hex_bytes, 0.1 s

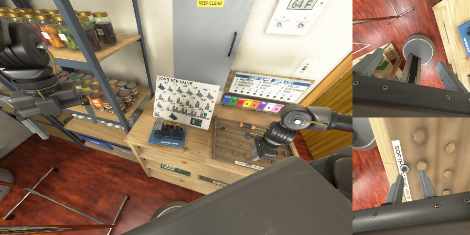R 405 590 265, 0 100 1, 19 -1 98, 32. L -317 279 217, -7 99 -13, 82 13 56, 110. Head -20 48. Camera 1512, 0 74 67, 100 0 0

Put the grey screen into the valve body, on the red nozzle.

8067D77FF800800800B62800800800800800800000800800
